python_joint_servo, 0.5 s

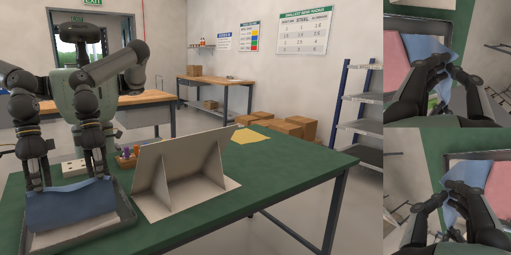R joints 122 23 -127 88 -53 10 -32, 693 -144 177, 39 7 -92, -91 -13 -40, 0, tips 0 -7 143, 23 5 145, 0 11 146, -23 6 145. L joints 121 1 -126 80 -59 13 -3, 671 17 174, 40 6 -92, 91 12 40, 0, tips 0 6 143, 23 -3 145, 0 -11 147, -23 -4 144. Torso joints 685. Base. Camera 1400 30 537, -88 37 -30, 38 92 0
right.servo_j([2.121, 0.404, -2.212, 1.542, -0.927, 0.171, -0.551])
right.gripper.move(0.000)
right.move_thumb(0.000, -0.007, 0.143)
right.move_index(0.023, 0.005, 0.145)
right.move_middle(0.000, 0.011, 0.146)
right.move_ring(-0.023, 0.006, 0.145)
left.servo_j([2.117, 0.017, -2.193, 1.404, -1.034, 0.221, -0.051])
left.gripper.move(0.000)
left.move_thumb(0.000, 0.006, 0.143)
left.move_index(0.023, -0.003, 0.145)
left.move_middle(0.000, -0.011, 0.147)
left.move_ring(-0.023, -0.004, 0.144)
torso.move(0.685)
base.move(0.000, 0.000, 0.000)

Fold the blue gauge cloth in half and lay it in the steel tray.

right.servo_j([2.037, 0.347, -2.227, 1.405, -0.882, 0.176, -0.599])
right.move_thumb(0.000, -0.001, 0.141)
right.move_middle(0.000, 0.005, 0.144)
right.move_ring(-0.023, 0.005, 0.144)
left.servo_j([2.033, -0.008, -2.221, 1.278, -1.005, 0.203, -0.129])
left.move_thumb(0.000, 0.000, 0.141)
left.move_middle(0.000, -0.004, 0.145)
torso.move(0.683)
